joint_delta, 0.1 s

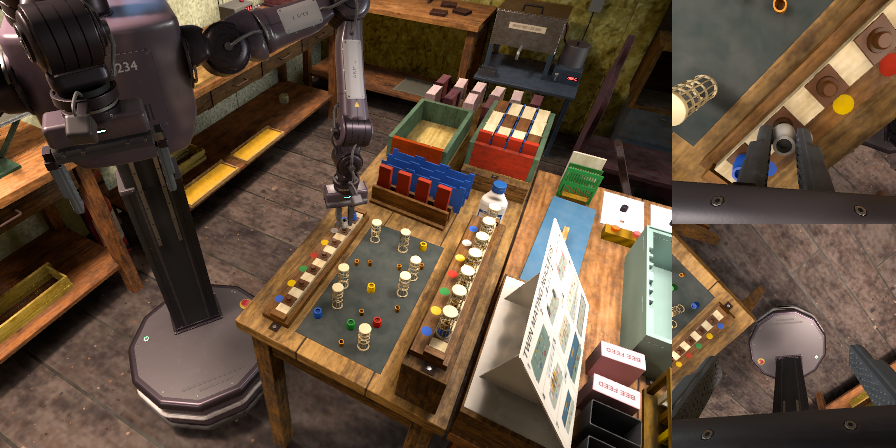R joints 165 -1 -141 98 -24 68 -165, 443 -11 495, 0 0 -100, 0 -100 0, 110. L joints 26 105 -81 119 -36 -10 86, 207 460 67, 0 0 -100, -24 -97 0, 20. Torso joints 791. Base. Camera 986 46 864, -66 33 -68, 43 90 2

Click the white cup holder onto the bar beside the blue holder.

L496501495499509499497490 B500500500
